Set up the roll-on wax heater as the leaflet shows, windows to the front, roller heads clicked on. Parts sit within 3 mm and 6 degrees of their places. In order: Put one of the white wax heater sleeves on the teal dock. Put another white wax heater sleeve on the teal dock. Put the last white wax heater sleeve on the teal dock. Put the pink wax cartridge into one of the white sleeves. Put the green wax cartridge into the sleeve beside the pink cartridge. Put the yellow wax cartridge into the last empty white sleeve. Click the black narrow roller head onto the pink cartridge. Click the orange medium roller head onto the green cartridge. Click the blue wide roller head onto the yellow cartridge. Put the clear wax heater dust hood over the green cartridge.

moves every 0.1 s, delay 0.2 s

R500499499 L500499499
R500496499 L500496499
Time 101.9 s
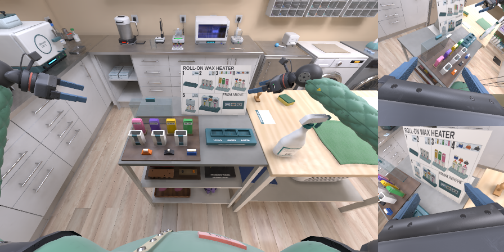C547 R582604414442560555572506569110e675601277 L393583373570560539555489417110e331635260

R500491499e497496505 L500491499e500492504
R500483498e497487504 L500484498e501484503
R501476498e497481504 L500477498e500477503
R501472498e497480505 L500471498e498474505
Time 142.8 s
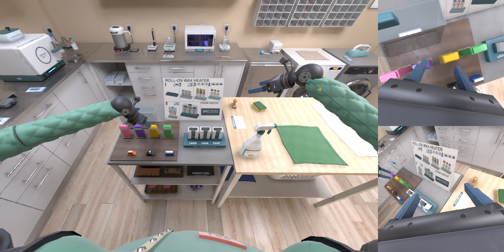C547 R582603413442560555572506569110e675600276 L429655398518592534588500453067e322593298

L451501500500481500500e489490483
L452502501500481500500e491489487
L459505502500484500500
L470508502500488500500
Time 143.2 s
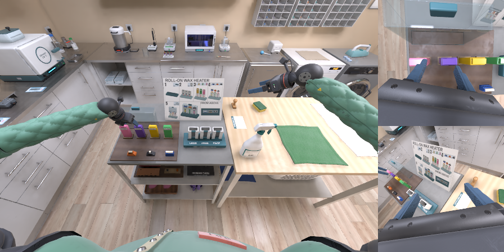C547 R582603413442560555572506569110e675600276 L409656399508592539598500480067e316588288

L484507501500493501500
L493504500
hold
L500499498501500500500
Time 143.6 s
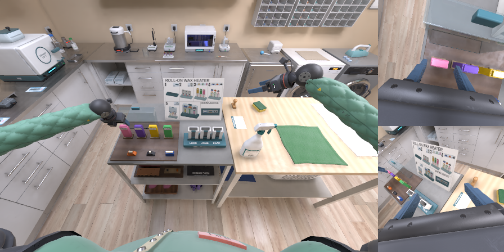C547 R582603413442560555572506569110e676601276 L396659400501592539600500498067e313585284

L500498498
hold
hold
hold
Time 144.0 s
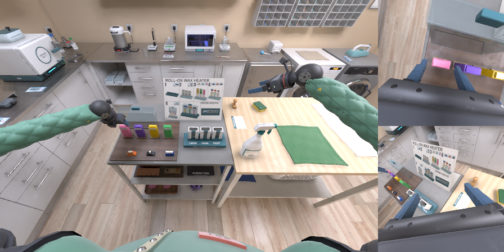C547 R582603413442560555572506569110e675600276 L395659400500592540600500498067e313585283

hold
L502499500
hold
hold
hold
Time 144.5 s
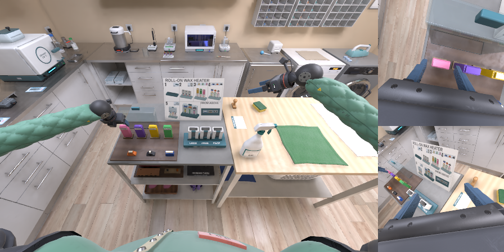C547 R582603413442560555572506569110e675601276 L396659400500592540600500498067e313586284

L501505501
L502512503
L502516503
L501514502
L500510501
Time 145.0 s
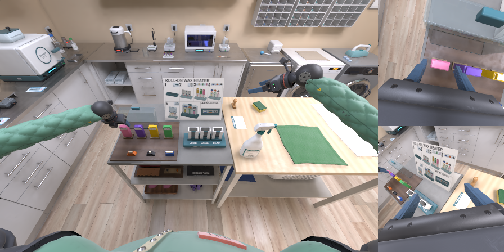C547 R582603413442560555572506569110e675601276 L396662401500592540600500498067e314587285

L500505500
hold
L500499499
L500499499500500499471
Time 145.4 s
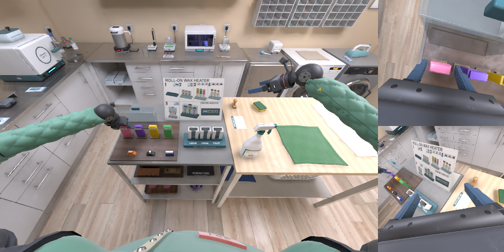C547 R582603413442560555572506569110e675600276 L396667402500592540600500498067e315589285

L500499499
hold
hold
hold
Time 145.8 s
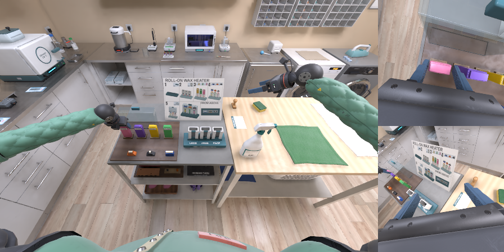C547 R582603413442560555572506569110e675600276 L396667402501592540600500498050e315590285

hold
L500489499
L500477499
L501462499
L503453498500499501500
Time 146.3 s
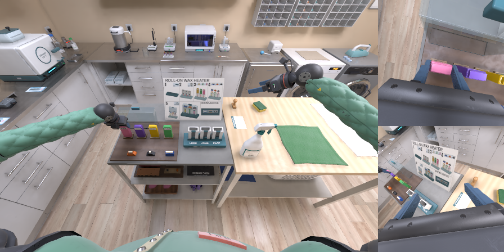C547 R582603413442560555572506569110e676600276 L396664402501592540600499498050e315589285

L508446499
L515445499e503489515
L528453498
L540461498
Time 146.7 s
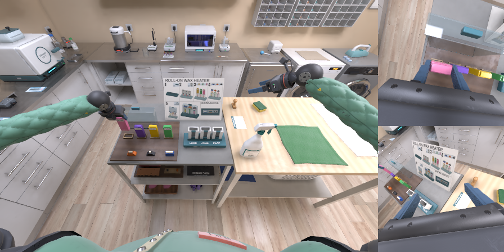C547 R582603413442560555572506569110e676600276 L398645402500592540600500499050e314584286

L550478497
L555491496
L558498496
L559498496e532521542
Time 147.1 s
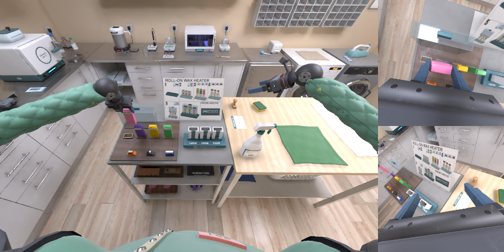C547 R582603413442560555572506569110e675601276 L415633401500592540600500499050e318584295

L559498495e534519542
L558498495
L558499495
L558498496
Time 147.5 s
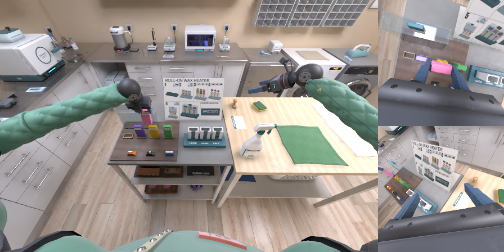C547 R582603413442560555572506569110e675600276 L439633399500592540600500499050e329592310

L558498496
L558498496
L557498495501500500500e548513536
L557498495e549510534
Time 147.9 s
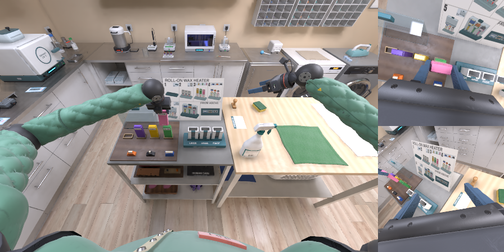C547 R582603413442560555572506569110e675600276 L464632398500592540600501499050e346600326

L557498495
L557498496
L558498496
L558498495
